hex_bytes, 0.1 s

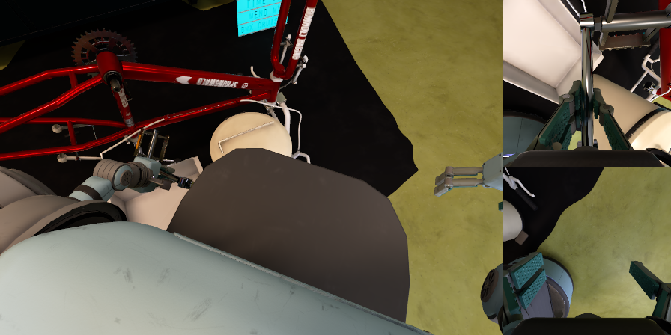R 475 563 197, 0 100 0, 94 0 -35, 120. L -252 747 333, 22 89 40, 33 -45 83, 14. Camera 1072, 0 90 43, 100 0 0

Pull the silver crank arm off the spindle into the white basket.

8008008008008008000008147818688438586ABFFB
